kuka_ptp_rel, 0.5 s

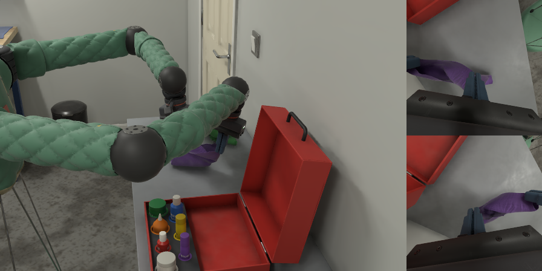R joints 96 36 -97 94 -75 86 2, 807 -108 138, -16 11 -98, -80 56 19, 2. L joints 92 30 -90 113 86 -84 -42, 691 -27 137, 10 -8 -99, -81 57 -13, 2. Torso joints 607. Base. Camera 532 -1376 831, 15 88 -45, 99 -17 1

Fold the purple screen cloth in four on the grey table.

R: PTP_REL {A1 3.93, A2 1.30, A3 1.17, A4 3.41, A5 2.95, A6 -0.54, A7 18.31}
R: GRIP(5.7)
L: PTP_REL {A1 2.14, A2 5.15, A3 4.04, A4 1.01, A5 4.55, A6 -0.36, A7 -20.02}
L: GRIP(2.6)
